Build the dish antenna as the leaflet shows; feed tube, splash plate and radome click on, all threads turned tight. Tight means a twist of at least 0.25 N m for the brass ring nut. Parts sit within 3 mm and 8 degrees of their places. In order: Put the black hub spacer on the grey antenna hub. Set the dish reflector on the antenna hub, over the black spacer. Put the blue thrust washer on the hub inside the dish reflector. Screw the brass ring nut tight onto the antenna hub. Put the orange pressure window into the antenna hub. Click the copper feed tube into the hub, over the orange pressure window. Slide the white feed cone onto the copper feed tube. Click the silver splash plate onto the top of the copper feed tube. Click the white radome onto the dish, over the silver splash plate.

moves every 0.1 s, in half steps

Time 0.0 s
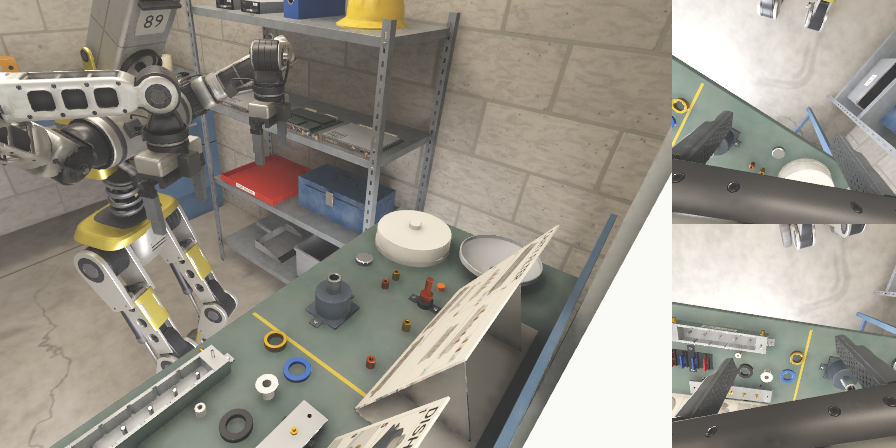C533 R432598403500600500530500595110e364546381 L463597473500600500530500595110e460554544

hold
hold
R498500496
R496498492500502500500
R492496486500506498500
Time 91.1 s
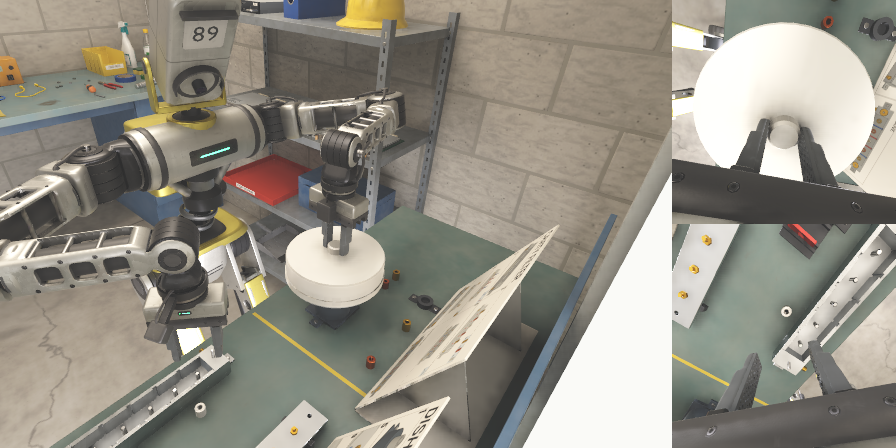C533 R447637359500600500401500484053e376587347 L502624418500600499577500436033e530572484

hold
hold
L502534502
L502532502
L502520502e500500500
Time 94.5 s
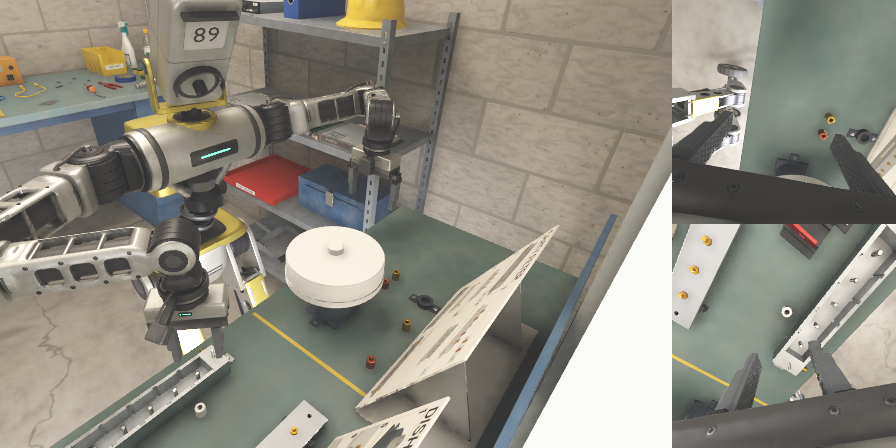C533 R447637359500600500401500485053e376587347 L524624471500600500577500436110e525582542

hold
hold
hold
hold
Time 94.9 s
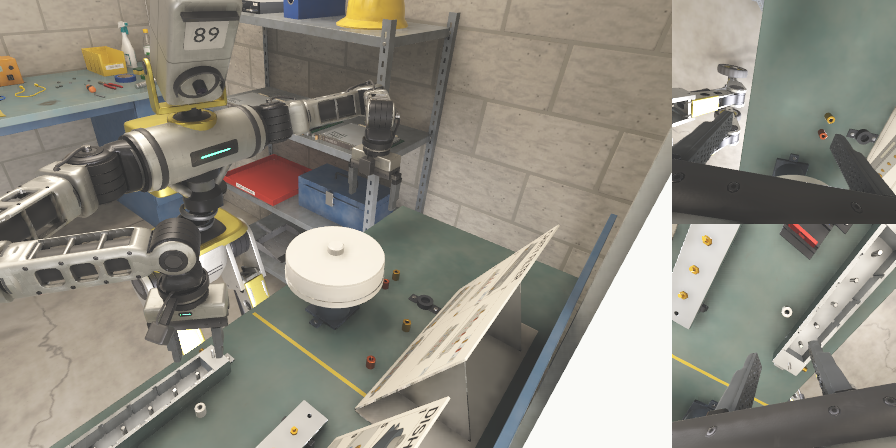C533 R447637359500600500401500484053e376587347 L524624471500600500577500436110e525582542

hold
hold
hold
hold
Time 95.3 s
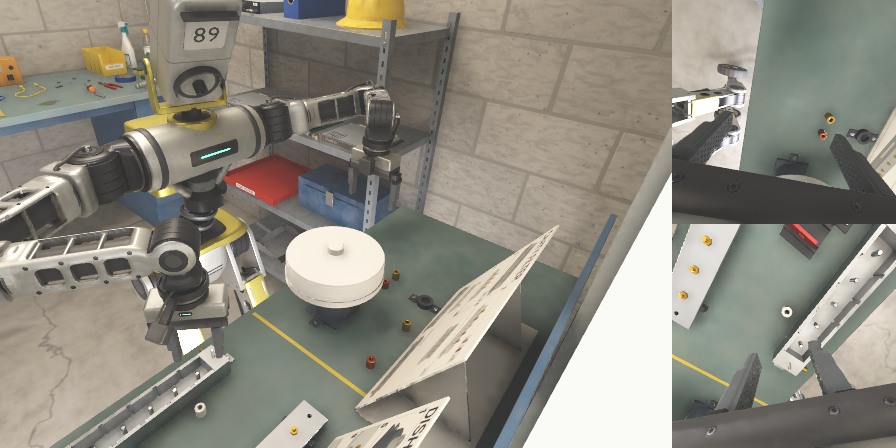C533 R447637359500600500401500484053e376587347 L524624471500600500577500436110e525582542

done
